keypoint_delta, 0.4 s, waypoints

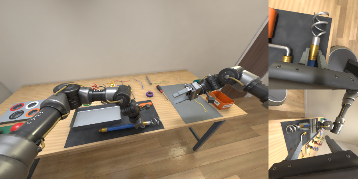R 229 372 396, -89 43 -14, -36 -87 -33, 80. L 52 565 367, 37 92 15, 16 10 -98, 27. Base. Camera 587, 0 61 79, 100 0 0

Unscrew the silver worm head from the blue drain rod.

R494503499502501494499498506 L465454493545470526549473494 B500500500
